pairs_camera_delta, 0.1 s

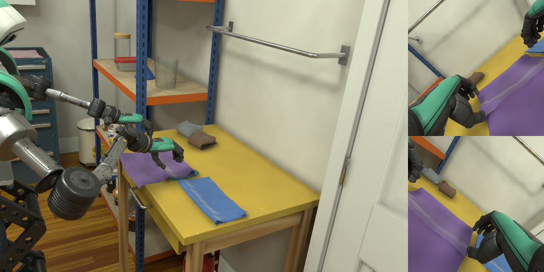R -124 92 1295, 26 77 59, 75 -54 37, 38, tips 15 20 124, 21 73 125, 4 73 126, -13 74 121, -27 76 110. L -245 10 1470, 33 80 50, -87 46 -16, 38, tips 15 -20 124, 21 -73 125, 4 -73 125, -12 -74 122, -28 -76 109. Base. Camera 1515, 7 -92 -38

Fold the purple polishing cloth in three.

R: position x=-3 y=+0 z=-2 rotation rx=+0.9 ry=+0.3 rz=-0.6 grip=+1 thumb thumb_x=+0 thumb_y=+0 thumb_z=+0 index index_x=+0 index_y=+0 index_z=+0 middle middle_x=+0 middle_y=+0 middle_z=+0 ring ring_x=+0 ring_y=+0 ring_z=+0 little little_x=+0 little_y=-1 little_z=+0 | L: position x=-3 y=-1 z=-2 rotation rx=+0.3 ry=+0.4 rz=-1.0 grip=+1 thumb thumb_x=+0 thumb_y=+0 thumb_z=+0 index index_x=+0 index_y=+0 index_z=+0 middle middle_x=+0 middle_y=+0 middle_z=+0 ring ring_x=+0 ring_y=+0 ring_z=+0 little little_x=+0 little_y=+0 little_z=+0 | base forward=+0 left=+0 turn_left=+0.0
